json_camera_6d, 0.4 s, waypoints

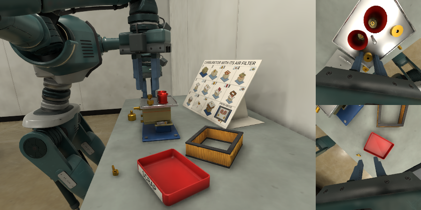R -25 -49 445, 4 96 26, 92 6 -38, 31. L -36 -43 770, 5 97 25, -82 19 -55, 31. Base. Camera 295, -5 -97 -25
{"right": {"position": [-0.025, -0.049, 0.445], "rotation": [0.379, -0.258, 0.889, 0.924, 0.060, -0.377], "gripper": 0.031}, "left": {"position": [-0.036, -0.043, 0.770], "rotation": [0.574, 0.177, -0.800, -0.817, 0.185, -0.545], "gripper": 0.031}, "base": [0.000, 0.000, 0.000]}

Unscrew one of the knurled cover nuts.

{"right": {"position": [-0.026, -0.050, 0.445], "rotation": [0.379, -0.258, 0.889, 0.924, 0.060, -0.377], "gripper": 0.032}, "left": {"position": [-0.036, -0.043, 0.771], "rotation": [0.803, 0.109, -0.586, -0.594, 0.233, -0.770], "gripper": 0.017}, "base": [0.000, 0.000, 0.000]}
